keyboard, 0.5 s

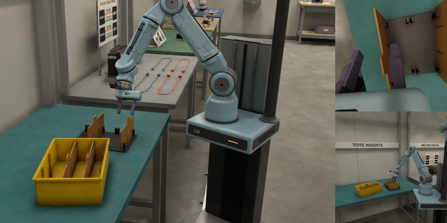R -181 567 1552, -9 83 -56, -99 0 16, 45. Camera 719, 1 34 94, 100 -3 0

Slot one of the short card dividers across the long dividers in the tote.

> d6 f1 w23 e1
